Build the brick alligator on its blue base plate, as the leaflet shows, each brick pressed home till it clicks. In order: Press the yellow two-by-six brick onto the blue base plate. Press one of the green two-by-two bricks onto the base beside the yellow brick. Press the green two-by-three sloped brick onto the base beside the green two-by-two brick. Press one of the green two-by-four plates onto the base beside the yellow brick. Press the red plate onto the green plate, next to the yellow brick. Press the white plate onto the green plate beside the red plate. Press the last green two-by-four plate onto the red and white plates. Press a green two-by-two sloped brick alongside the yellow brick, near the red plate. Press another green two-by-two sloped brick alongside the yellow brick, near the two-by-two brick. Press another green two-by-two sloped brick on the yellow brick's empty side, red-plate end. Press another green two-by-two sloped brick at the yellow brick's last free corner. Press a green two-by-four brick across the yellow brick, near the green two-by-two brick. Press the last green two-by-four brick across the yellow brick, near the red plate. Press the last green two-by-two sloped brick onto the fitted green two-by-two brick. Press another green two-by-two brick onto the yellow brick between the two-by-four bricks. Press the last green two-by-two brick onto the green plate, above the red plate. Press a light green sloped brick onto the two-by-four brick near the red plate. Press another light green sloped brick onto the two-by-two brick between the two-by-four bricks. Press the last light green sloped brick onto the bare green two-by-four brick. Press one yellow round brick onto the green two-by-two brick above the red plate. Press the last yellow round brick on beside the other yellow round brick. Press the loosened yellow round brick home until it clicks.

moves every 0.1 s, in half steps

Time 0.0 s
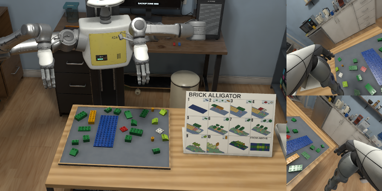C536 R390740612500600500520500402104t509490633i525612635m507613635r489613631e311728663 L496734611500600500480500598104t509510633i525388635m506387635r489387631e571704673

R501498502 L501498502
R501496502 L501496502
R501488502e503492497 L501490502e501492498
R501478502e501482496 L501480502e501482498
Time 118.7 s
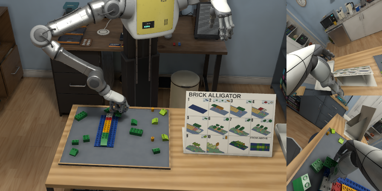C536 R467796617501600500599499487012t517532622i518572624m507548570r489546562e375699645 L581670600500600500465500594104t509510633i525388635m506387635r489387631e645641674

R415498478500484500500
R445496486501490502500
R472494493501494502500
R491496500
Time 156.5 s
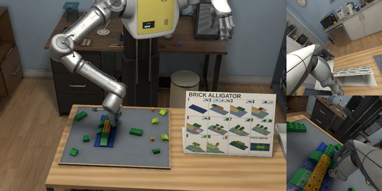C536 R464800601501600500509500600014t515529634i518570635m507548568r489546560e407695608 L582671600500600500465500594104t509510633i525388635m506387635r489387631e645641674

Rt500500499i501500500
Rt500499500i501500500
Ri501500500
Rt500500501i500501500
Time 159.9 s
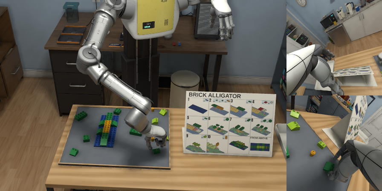C536 R517797553500600500596500529024t514523634i516579635m507547580r489543571e439703596 L582671600500600500465500594104t509510633i525388635m506387635r489387631e645641674

R501520502
R501514502
R501508502
R500504504t500501500i500499500
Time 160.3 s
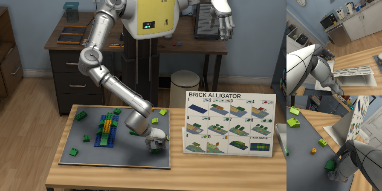C536 R518801553500600500596500529024t514523634i516579635m507547580r489543571e441705596 L582671600500600500465500594104t509510633i525388635m506387635r489387631e645641674

Rt501504500i500495500
R499498503
Rt501504500i500495500
Rt500503500i500495500
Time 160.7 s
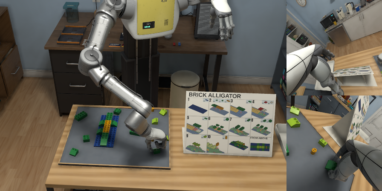C536 R517801553500600500596500529018t515527634i516574635m507547580r489543571e441706596 L582671600500600500465500594104t509510633i525388635m506387635r489387631e645641674

Rt500503500i500495500
Rt501503500i500499500
Rt500508498i501491497m500500499r500500499
Rt501519495i503480494m500500497r500500497
Rt502527491i504472490
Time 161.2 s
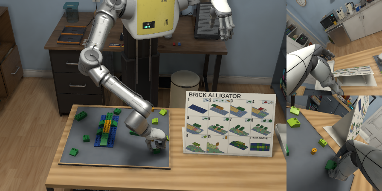C536 R517801553500600500596500529015t515529634i516572635m507547579r489543570e441706596 L582671600500600500465500594104t509510633i525388635m506387635r489387631e645641674

R499496503t502527491i504474491m500500497r500500497
R499484503t503528490i505474490m500500497r500500497
R499470503t503528490m500500497r500500497
R496464506500506500500t502527490m500500497r500500497
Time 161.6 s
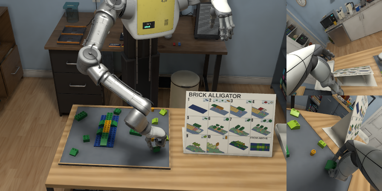C536 R517797553500600500596500528013t515530634i519571635m507547574r489543566e439704596 L582671600500600500465500594104t509510633i525388635m506387635r489387631e645641674

R487466510500514500500t502527491m500500497r500501497
R466478518500532500500t502527491i502473490m500500497r500501497e449458504
R449492528500550500500t503527491m500500497r500501497
R452498529500548500500t503527491m500500497r500501498
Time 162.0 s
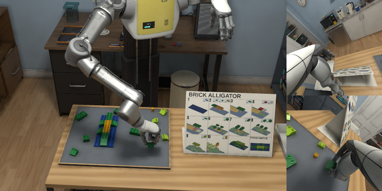C536 R509794557499600500600501501013t515530634i517571635m507548570r489545562e428694597 L582671600500600500465500594104t509510633i525388635m506387635r489387631e645641674

R464498526499538498500t503527491m500501497
R469498519500532500500t503527491r500502499e479466503
R473500524502530499500t503527491e460504519
R476500524501530497500t503527491
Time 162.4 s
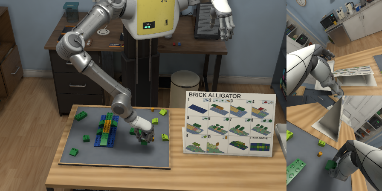C536 R503794562500600501597500478014t515530634i517571635m507549568r489547561e420687599 L582671600500600500465500594104t509510633i525388635m506387635r489387631e645641674

R470498525499532498500t503527491
R453500531500546500500t503527491
R439500535500562500500t503527491
R426500539498574501500t503527491
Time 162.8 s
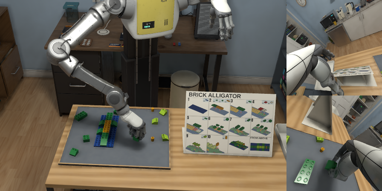C536 R492794568500600501582501443014t515530634i517571635m507549568r489547560e402704615 L581670600500600500465500594104t509510633i525388635m506387635r489387631e645641674

R417500545498584501500t503527491
R410498549498592501500t503527491
R408496550498594501500t503527491e456548585
R414494547498588501500t503527491e470536567
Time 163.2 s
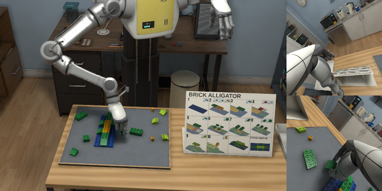C536 R476793578501600501538500407014t515530634i517571635m507549568r489547560e388716636 L581670600500600500465500594104t509510633i525388635m506387635r489387631e645641674

R427494541499576503500t503527491e482532551
R442496532499558503500t503527491e492524535
R465496519500536504500t503527491
R482496509502518504500t503527491
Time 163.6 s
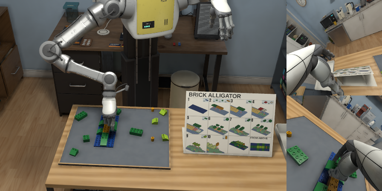C536 R464792584501600500494500400014t515530634i517571635m507549568r489547560e385721644 L581670600500600500465500594104t509510633i525388635m506387635r489387631e645641674

Rt503527491
R497500504t503527491
Rt503527491
Rt503527491
Rt503527491
R501498502t503527491
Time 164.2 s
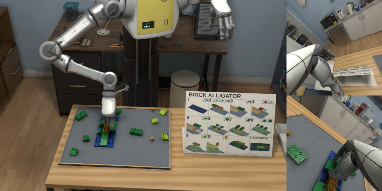C536 R463792585501600500493500400014t515530634i517571635m507549568r489547560e385721645 L581671600500600500465500594104t509510633i525388635m506387635r489387631e645641674

R501500502499504503500t503527491
R502504504497506504500t503527491
R502510504t503527491
R499516503498502501500t503527491
